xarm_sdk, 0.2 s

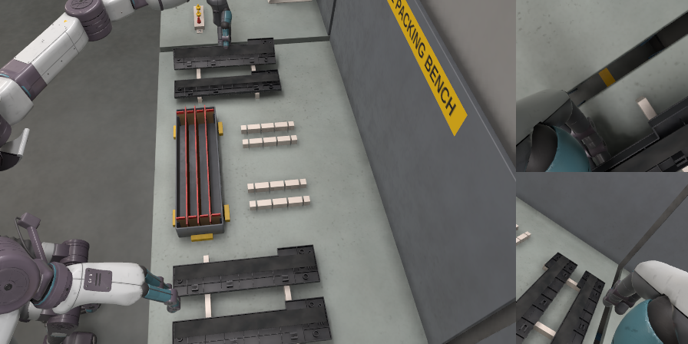R 559 -331 301, 0 0 -100, 100 0 0, 119, tips 21 -14 152, 30 130 154, 6 130 155. L 778 662 68, -1 -84 -53, 1 -53 84, 7, tips 22 -46 151, 29 -74 154, 5 -75 154. Base. Camera 759 -589 1048, 6 57 -82, 99 -11 0
right.set_servo_cartesian([559.1, -331.4, 300.6, -180.0, 0.0, 90.0])
right.set_gripper_position(850)
right.move_thumb(21.3, -13.6, 151.9)
right.move_index(29.9, 129.6, 153.6)
right.move_middle(5.7, 130.3, 154.5)
left.set_servo_cartesian([777.9, 662.4, 68.1, 122.3, 0.4, -0.1])
left.set_gripper_position(53)
left.move_thumb(22.4, -46.3, 151.1)
left.move_index(29.2, -73.8, 153.8)
left.move_middle(5.3, -74.6, 153.9)
base.move(0.0, 0.0, 0.0)

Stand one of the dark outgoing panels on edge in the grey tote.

right.set_servo_cartesian([559.1, -331.5, 300.8, -180.0, 0.0, 90.0])
right.move_thumb(21.2, -13.5, 151.9)
left.set_servo_cartesian([778.4, 661.8, 102.8, 124.7, 0.2, -3.8])
left.set_gripper_position(0)
left.move_thumb(24.0, -62.1, 145.3)
left.move_index(29.0, -61.3, 149.4)
left.move_middle(5.8, -69.0, 151.3)
base.move(0.0, -0.1, 0.0)
